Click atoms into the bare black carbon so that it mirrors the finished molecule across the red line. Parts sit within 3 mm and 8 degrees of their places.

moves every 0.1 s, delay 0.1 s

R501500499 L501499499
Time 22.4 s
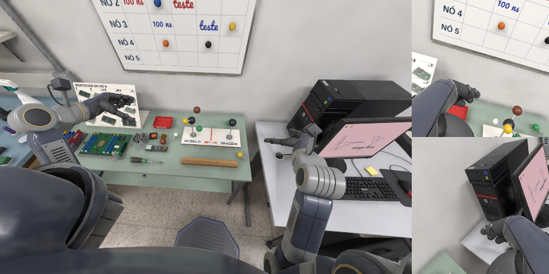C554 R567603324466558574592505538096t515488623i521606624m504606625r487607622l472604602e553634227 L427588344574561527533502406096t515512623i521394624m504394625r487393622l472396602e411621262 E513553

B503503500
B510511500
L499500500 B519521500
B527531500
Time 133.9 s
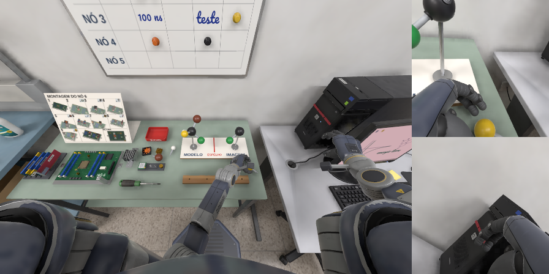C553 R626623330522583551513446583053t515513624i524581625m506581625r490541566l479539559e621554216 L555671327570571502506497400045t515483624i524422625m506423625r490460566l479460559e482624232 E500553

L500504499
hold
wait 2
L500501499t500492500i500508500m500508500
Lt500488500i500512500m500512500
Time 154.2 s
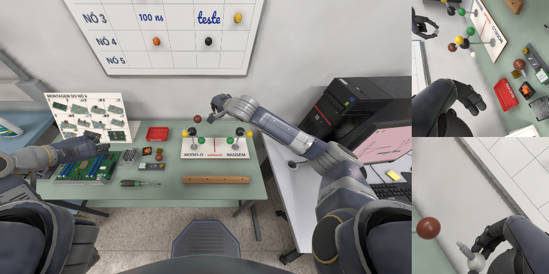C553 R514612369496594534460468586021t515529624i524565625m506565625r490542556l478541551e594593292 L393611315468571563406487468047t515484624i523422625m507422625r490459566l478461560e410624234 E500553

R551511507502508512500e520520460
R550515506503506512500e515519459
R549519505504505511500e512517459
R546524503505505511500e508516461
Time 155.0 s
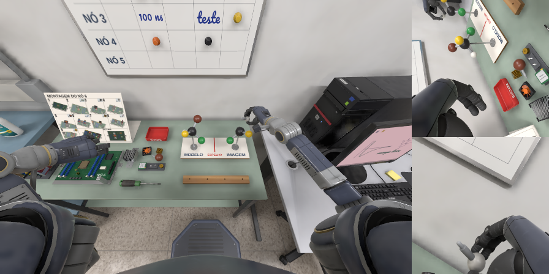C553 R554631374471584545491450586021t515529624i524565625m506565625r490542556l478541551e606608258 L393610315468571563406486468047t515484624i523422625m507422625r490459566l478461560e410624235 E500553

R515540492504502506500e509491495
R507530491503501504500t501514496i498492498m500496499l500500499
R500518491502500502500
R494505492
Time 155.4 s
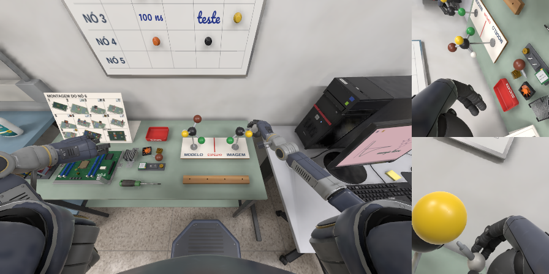C553 R560648371465578552498444583021t515529624i524565625m506565625r490542556l478542551e608606253 L393611315468571563406486468047t515484624i523422625m507422625r490459566l478461560e410624234 E500553

R493496494
R495495496
hold
hold
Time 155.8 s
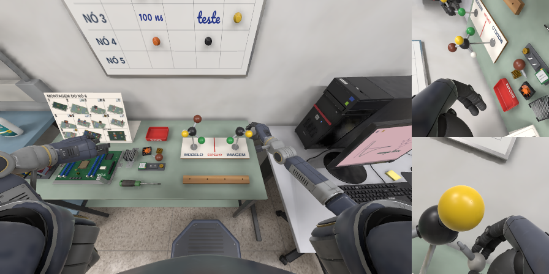C553 R558649369464577552498444583021t514529624i524565625m506565625r490542556l478541551e607609251 L393611315468571563406486468047t515484624i523422625m507422625r490459566l478461560e410624235 E500553

hold
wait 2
R499499499
hold
R499499499
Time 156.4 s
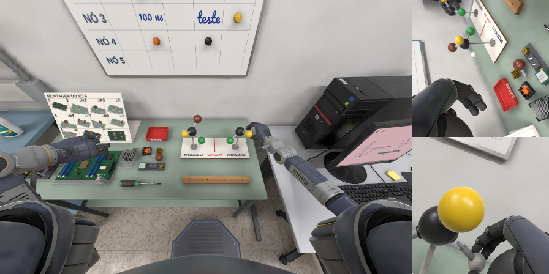C553 R558649369464577552498444583021t514529624i524565625m506565625r490542556l478541551e607609251 L393611315468571563406486468047t515484624i523422625m507422625r490459566l478461560e410624235 E500553

hold
hold
R498499497500501500500
R497498496
R497497496500501500500
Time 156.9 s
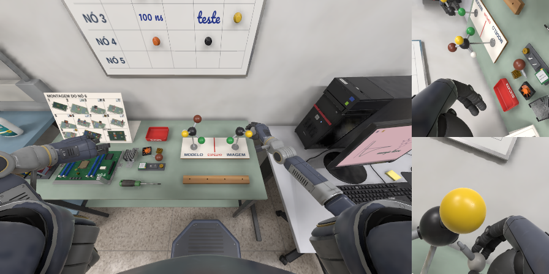C553 R557649369464577552499444583021t514529624i524565625m506565625r490542556l478541551e605610250 L393611315468571563406486468047t515484624i523422625m507422625r490459566l478461560e410624234 E500553

R497497497
R497497497
R497497498
R498498498
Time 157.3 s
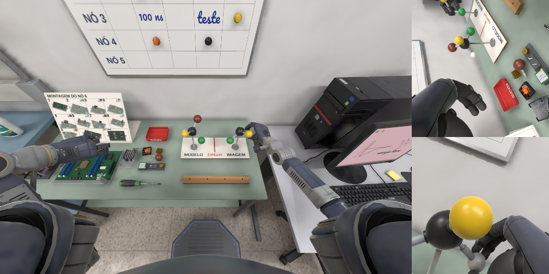C553 R556648368465577553499444583021t514529624i524565625m506565625r490542556l478541551e603613247 L393611315468571563406486468047t515484624i523422625m507422625r490459566l478461560e410624235 E500553

R499498498
hold
hold
hold
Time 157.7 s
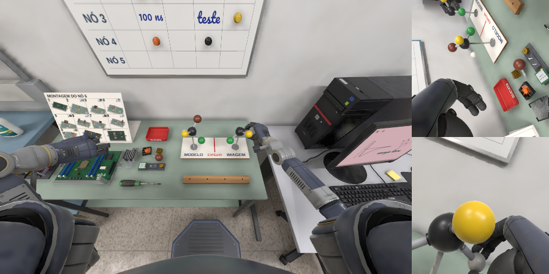C553 R555647367465577552499444583021t514529624i524565625m506565625r490542556l478541551e602614247 L393611315468571563406486468047t515484624i523422625m507422625r490459566l478461560e410624235 E500553

R498498498
R496497497
R496496497t503513496r500501500
R497497497
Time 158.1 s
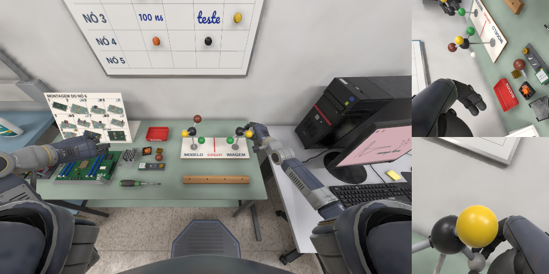C553 R554646367465577552499444583021t514529624i524565625m506565625r490543556l478541551e601615246 L393611315468571563406486468047t515484624i523422625m507422625r490459566l478461560e410624235 E500553

R497497497
R497497497
hold
hold
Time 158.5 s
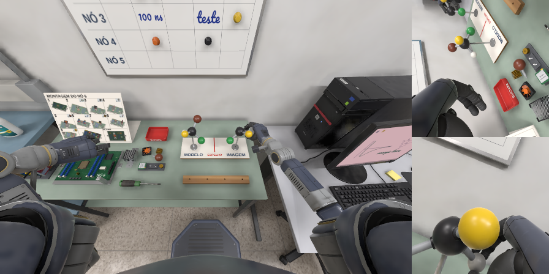C553 R554646366465578552500444583021t514529624i524565626m506565625r490543556l478541550e599616245 L393611315468571563406486468047t515484624i523422625m507422625r490459566l478461560e409624234 E500553

R499498499
R500499499
R502501500
R503502501
hold
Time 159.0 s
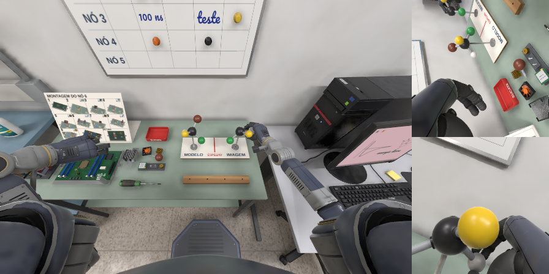C553 R554646367465577553499444583021t515529624i524565625m506565625r490543556l478541550e601615246 L393611315468571563406486468047t515484624i523422625m507422625r490459566l478461560e410624235 E500553

hold
hold
R501500499t501507499i499495499m500498500 L512510503501501499500t500505500i500495500m500495500
R500499499t500501500i500500501m500500501 L523521506503502498500
